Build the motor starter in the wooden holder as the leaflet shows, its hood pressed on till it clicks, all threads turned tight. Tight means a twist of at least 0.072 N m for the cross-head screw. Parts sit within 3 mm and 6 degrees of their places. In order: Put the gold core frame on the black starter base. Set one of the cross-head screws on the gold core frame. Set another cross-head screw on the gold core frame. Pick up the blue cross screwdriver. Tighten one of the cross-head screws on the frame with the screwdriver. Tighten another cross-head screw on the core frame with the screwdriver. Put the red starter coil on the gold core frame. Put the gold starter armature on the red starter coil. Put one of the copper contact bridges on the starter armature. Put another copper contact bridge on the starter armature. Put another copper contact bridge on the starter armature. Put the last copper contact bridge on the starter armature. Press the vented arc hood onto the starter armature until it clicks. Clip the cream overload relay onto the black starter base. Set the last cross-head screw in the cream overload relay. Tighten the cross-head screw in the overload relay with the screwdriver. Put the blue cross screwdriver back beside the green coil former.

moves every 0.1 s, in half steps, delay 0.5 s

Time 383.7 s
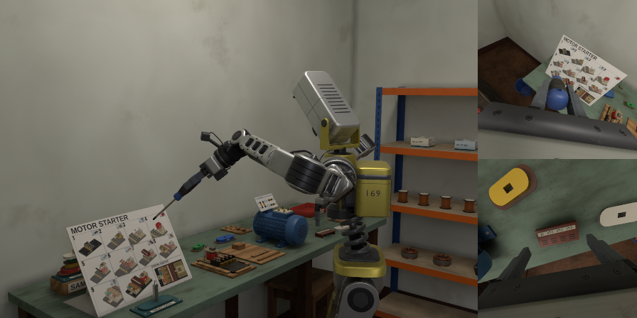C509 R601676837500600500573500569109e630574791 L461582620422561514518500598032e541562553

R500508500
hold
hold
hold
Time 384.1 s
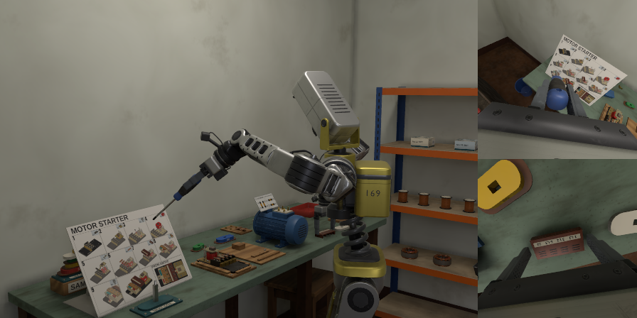C509 R601684838500600500573500569109e626578794 L461582620422561514518500598032e541562553

R500500500501500498460
R500500500501500498460
R500500500500500500460
R500500500500500500490
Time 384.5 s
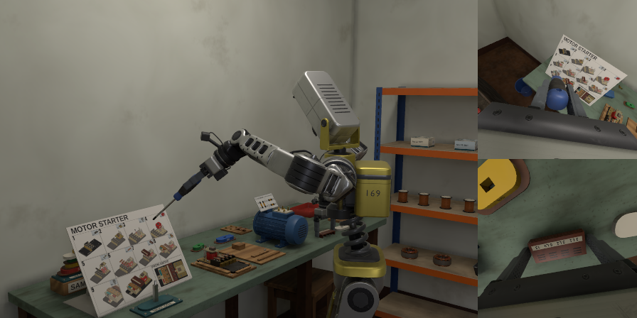C509 R600685838500600500573500569109e625578794 L461582620422561514518500598032e541562553

R500500500500500500490
R500500500500500500490
hold
hold
hold
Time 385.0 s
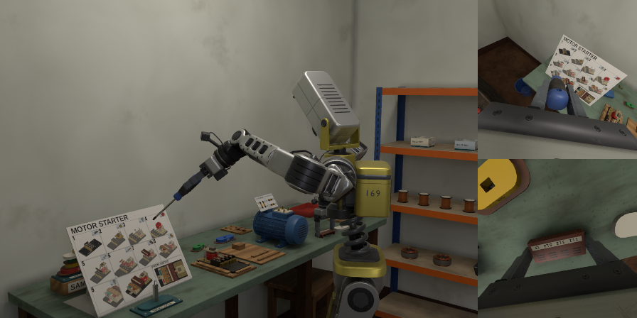C509 R600685838500600501573499569098e625578794 L461582620422561514518500598032e541562553

hold
R500484500
R496468502
R480456508
R455450515e505494496
R432446524
R419444529
R416442529
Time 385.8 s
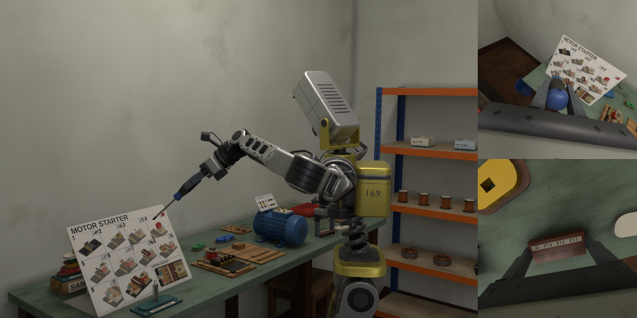C509 R600683838500600501573499569098e626576793 L461582621422561514518500598032e541562553

R419438526
R426430522
R431422518499498502500
R438416513
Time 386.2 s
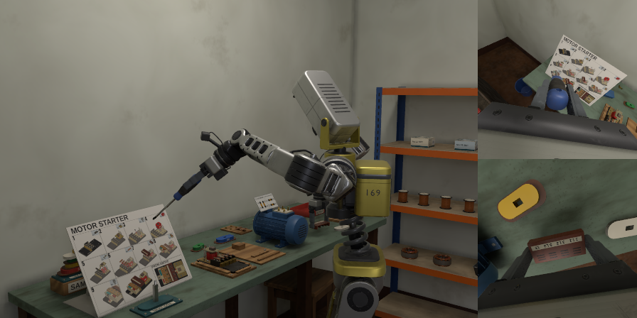C509 R590672842500600501573499569098e624576794 L461582620422561514518500598032e541561553

R440412509500496500500
R444408503500494500500e477512508
R447408495500490500500
R449412482500484500500
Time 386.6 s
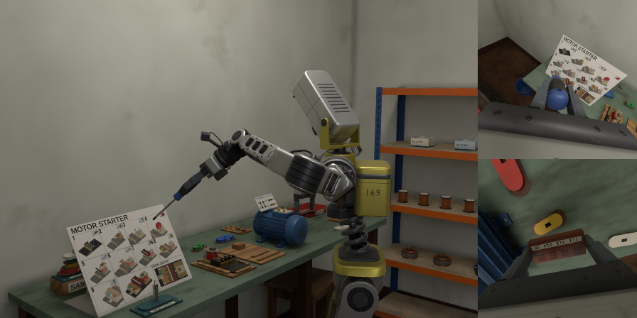C509 R572656847500600500572500569098e618577797 L461582620422561514518500598032e541562553

R448418466500476500500
R444430451500470500500
R441442437500466500500
R442456426500460500500
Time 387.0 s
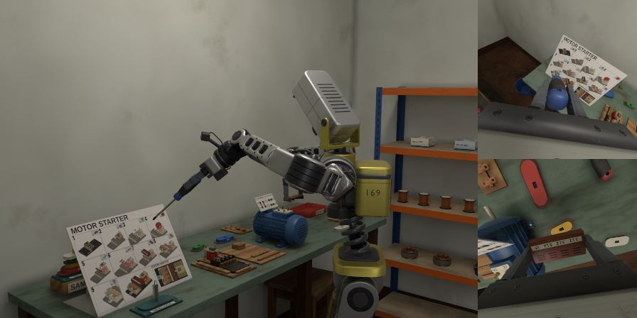C509 R560636848500600501569500572098e613578799 L461583620422561514518500598032e541562553

R443464417500456500500
R447472412497452501500
R452474408497446501500
R460478407498442499500
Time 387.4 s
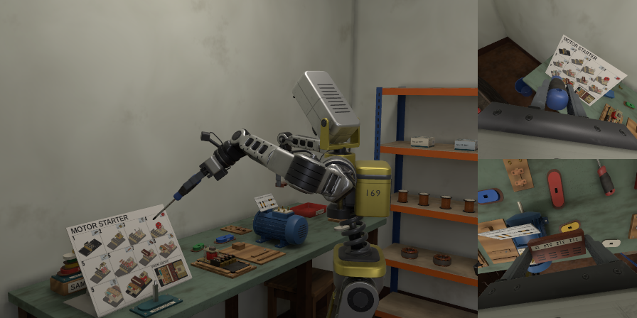C509 R550622841500600501556499583098e608579800 L461582620422561514518500598032e541562553

R469482405500438500500
R474488404499438502500
R480492406497438501500
R485498407498438499500
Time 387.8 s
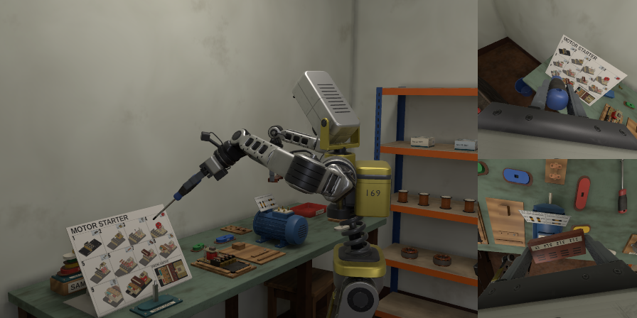C509 R537614820499600501520499598098e604579801 L461582620422561514518500598032e541562553

R488502409500436500500
R492506409500436500500
R497510410498438499500
R501514411498438499500
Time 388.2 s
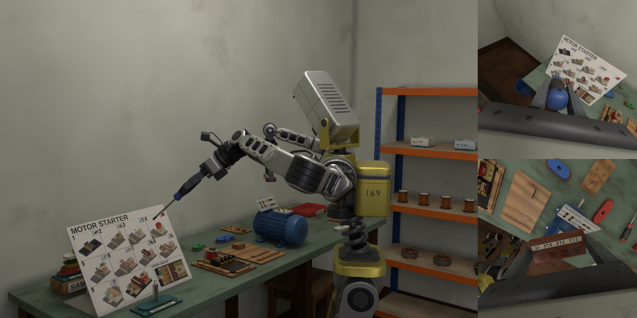C509 R531611800499600501475499597098e600579801 L461582620422561514518500598032e541562553

R503516415498438499500e474500502
R505520416499438502500e471500499
R504526417499436502500e464504499
R496530422498438499500e451510497
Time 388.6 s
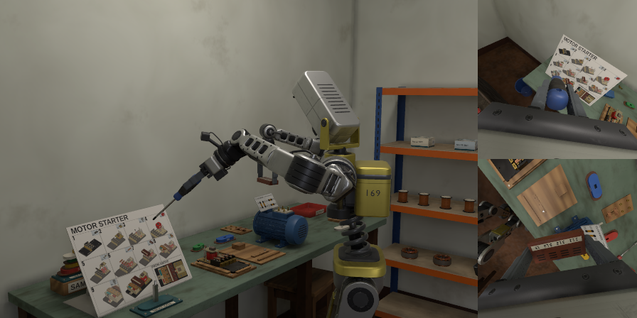C509 R529612783499600501438499578098e595580801 L461582620422561514518500598032e541562553

R481530429498440499500e437510493
R454534436500442500500e419512487
R431538445500442500500e405520475
R418542450500444500500e407526472
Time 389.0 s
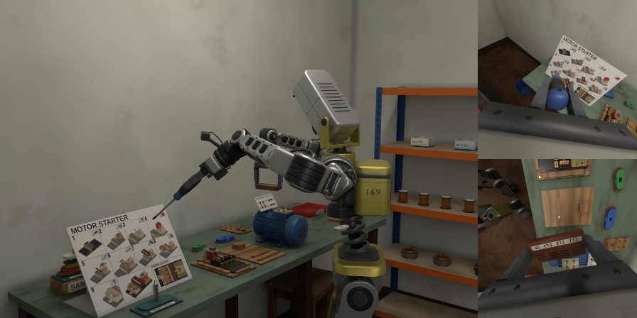C509 R530617762499600501407499536098e588581801 L461582620422561514518500598032e541561553

R415546453499448502500
R415552458499450502500
R417556462499452502500
R420564464499454502500
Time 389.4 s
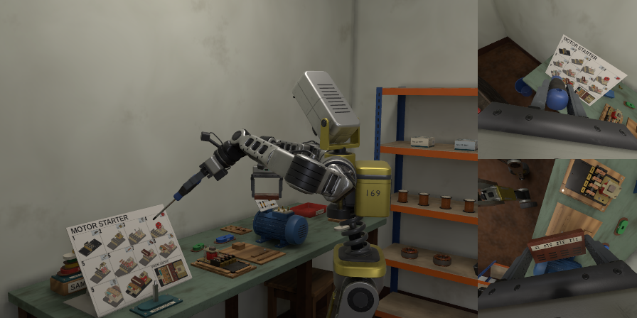C509 R521624749500600500400500493098e571584798 L461582620422561514517500598032e541562553

R426570466501456503500
R433578470502462501500
R441586476502466501500
R454594482499474502500
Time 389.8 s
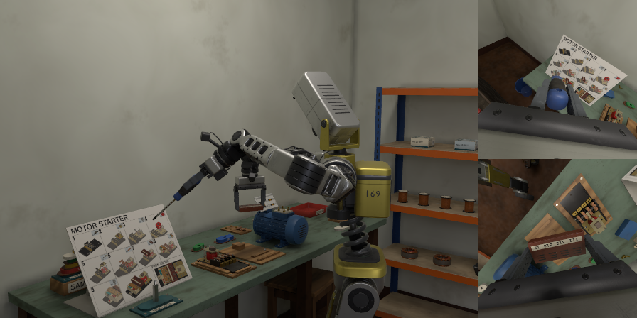C509 R503635739500600499410500456098e554590790 L461582620422561514518500598032e541562553

R465596488499480502500
R479582492500488500500
R490562498
R494538501501498503500
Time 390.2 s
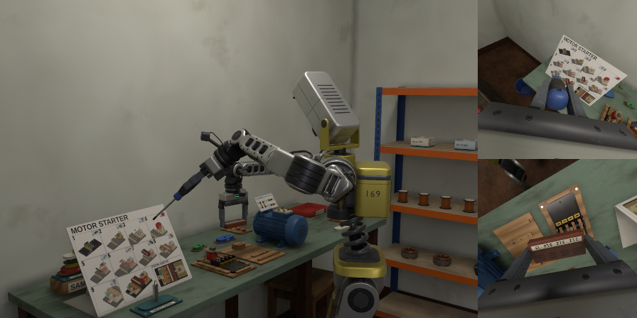C509 R489651732500600500427500432098e543596781 L461582620422561514518500598032e541562553

R497518501
R500506500500500500500
hold
hold
